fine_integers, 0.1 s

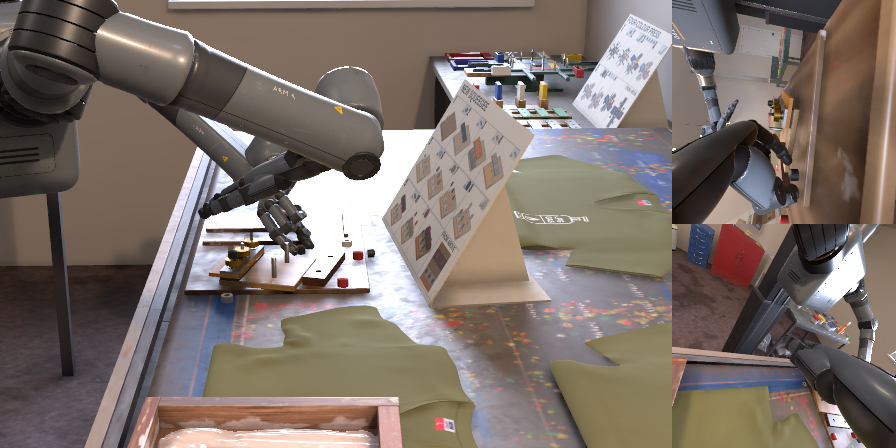R 321 -351 191, -2 4 -100, -51 86 5, 28, tips 58 103 74, 33 143 96, 6 153 101, -22 145 97. L 511 74 28, 37 -63 -68, 71 66 -23, 14, tips 16 -24 124, 25 -67 125, 6 -44 74, -13 -40 67. Base. Camera -84 -1615 657, 35 88 -32, 93 -37 0
32065,-35053,19071,8207,-30240,-740,2827,5819,10324,7373,3334,14286,9644,560,15317,10112,-2191,14465,9694,51129,7354,2833,8610,22637,-6627,1431,1618,-2430,12356,2528,-6661,12522,560,-4361,7442,-1309,-4005,6667,0,0,0

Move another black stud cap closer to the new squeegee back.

32136,-35034,19063,8207,-30237,-737,2867,5868,10309,7368,3325,14292,9638,560,15414,10103,-2180,14462,9699,51318,7471,3416,8592,22710,-6688,1912,1846,-1935,12433,2567,-6716,12526,560,-4364,7366,-1312,-4006,6630,3,0,3
